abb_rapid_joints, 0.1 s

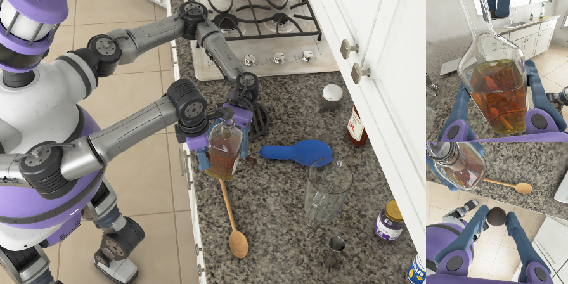R joints 111 -15 -82 47 -76 94 -161, 507 150 1170, 9 17 -98, 72 -69 -5, 34. L joints 63 80 -71 105 -13 46 -83, 484 272 1078, 32 -94 -15, -94 -33 10, 98. Torso joints 232. Camera 1017 -504 2171, -39 53 -75, 79 61 2
T_ROB_R: MoveAbsJ [111.5,-14.8,-82.5,47.0,-76.3,94.3,-161.1], vmax, fine, tool0;
T_ROB_R: g_MoveTo 34.1;
T_ROB_L: MoveAbsJ [63.5,80.3,-70.5,105.4,-13.0,46.4,-83.1], vmax, fine, tool0;
T_ROB_L: g_MoveTo 97.5;
Set_torso [232.2];

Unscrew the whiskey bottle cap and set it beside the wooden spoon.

T_ROB_R: MoveAbsJ [106.9,-12.4,-85.6,51.6,-79.0,90.2,-160.0], vmax, fine, tool0;
T_ROB_R: g_MoveTo 24.6;
T_ROB_L: MoveAbsJ [67.8,75.8,-73.7,96.8,-11.6,50.8,-79.0], vmax, fine, tool0;
T_ROB_L: g_MoveTo 88.4;
